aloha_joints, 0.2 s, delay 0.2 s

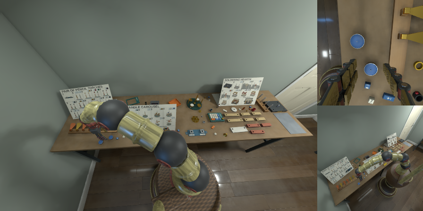R joints -42 35 30 68 0 46 -33, 535 460 83, 0 -1 -100, 97 -26 0, 56. Torso joints 273. Base. Camera 48 171 937, 57 -23 -79, -36 -93 1
[-0.739, 0.617, 0.526, 1.191, -0.003, 0.806, -0.571, 0.43, 0.273, 0.000, 0.000, 0.000]

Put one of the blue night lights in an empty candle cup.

[-0.719, 0.598, 0.564, 1.236, -0.003, 0.743, -0.591, 0.43, 0.273, 0.000, 0.000, 0.000]
